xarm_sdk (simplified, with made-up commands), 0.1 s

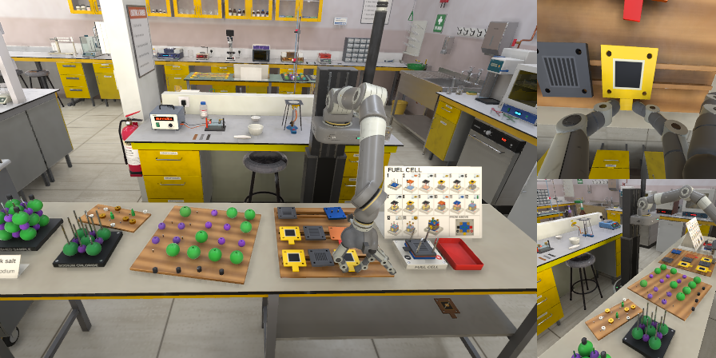R 768 -65 34, 0 0 -100, -2 100 0, 19, tips 0 -23 176, 30 124 158, 0 20 178, -30 124 158. Base. Camera 1484 -381 775, -87 3 -49, 1 100 3
arm.set_servo_cartesian([767.8, -64.6, 33.8, -179.9, 0.1, -178.7])
arm.set_gripper_position(109)
arm.move_thumb(0.0, -23.3, 175.8)
arm.move_index(30.3, 123.7, 157.9)
arm.move_middle(0.0, 19.5, 178.1)
arm.move_ring(-30.3, 123.6, 157.6)
base.move(0.0, 0.0, 0.0)

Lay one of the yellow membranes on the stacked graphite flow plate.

arm.set_gripper_position(22)
arm.move_thumb(0.0, -20.3, 174.8)
arm.move_index(30.3, 122.7, 158.9)
arm.move_middle(0.0, 13.5, 176.1)
arm.move_ring(-30.3, 121.7, 159.6)
